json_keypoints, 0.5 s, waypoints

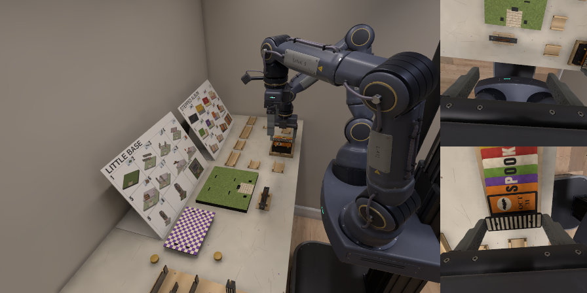R 356 -252 81, 0 0 -100, -100 3 0, 90. L 376 43 311, 0 0 -100, 0 -100 0, 110. Camera 311 746 667, 29 -80 -53, -95 -30 -7
{"right": {"points": [356.2, -251.8, 201.1, 411.1, -253.4, 81.1, 301.4, -250.5, 81.1]}, "left": {"points": [376.3, 42.5, 430.5, 376.0, -22.3, 310.5, 376.0, 107.7, 310.6]}}

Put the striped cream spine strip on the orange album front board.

{"right": {"points": [355.6, -242.3, 188.0, 407.3, -243.7, 68.0, 303.8, -240.9, 68.1]}, "left": {"points": [376.2, 42.4, 430.6, 376.0, -22.5, 310.5, 376.0, 107.5, 310.6]}}
